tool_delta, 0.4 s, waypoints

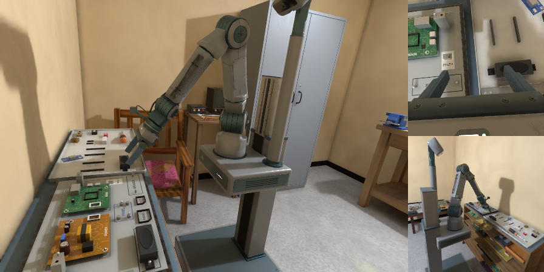R -244 333 758, -55 81 -21, -35 0 94, 103. Base. Camera 417, 3 30 95, 100 -9 0

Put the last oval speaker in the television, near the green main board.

R504588499500498501500 B500500500
